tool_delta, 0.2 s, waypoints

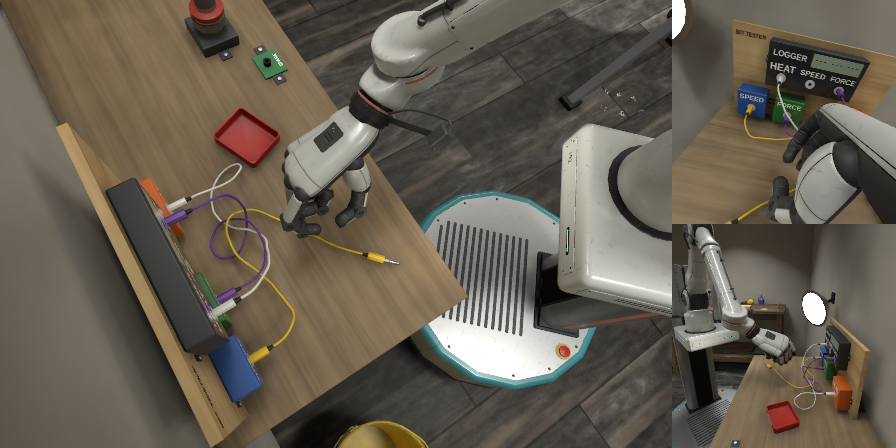R 44 657 220, 10 91 -40, -92 -7 -38, 11, tips 24 43 155, 25 90 157, 9 62 106, -14 57 94, -30 55 85. Base. Camera 745, 8 94 33, 100 -9 0

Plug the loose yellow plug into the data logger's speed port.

R506475521517506470500t500500500i499500500m500500500l500500500 B500500500
